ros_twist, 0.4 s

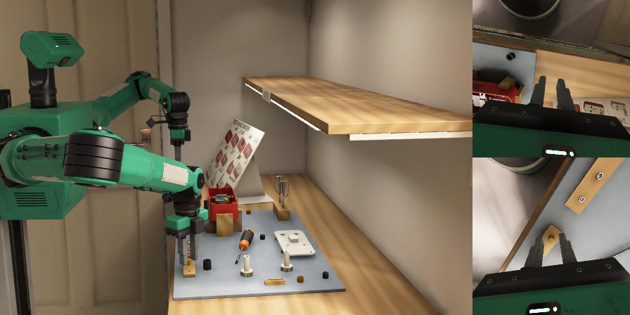R 476 -225 39, 1 1 -100, 65 76 1, 28. L 402 279 178, -1 0 -100, -8 100 1, 20. Base. Camera 595 -1499 577, 0 98 -21, 100 -1 -1

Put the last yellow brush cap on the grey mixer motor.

right_twist: {linear: {x: 0.001, y: 0.001, z: -0.002}, angular: {x: 0.00, y: 0.00, z: 0.00}}
right_gripper: {position: 0.000}
left_twist: {linear: {x: 0.000, y: 0.000, z: 0.000}, angular: {x: 0.00, y: 0.00, z: 0.00}}
left_gripper: {position: 0.020}
cmd_vel: {linear: {x: 0.000, y: 0.000}, angular: {z: 0.000}}
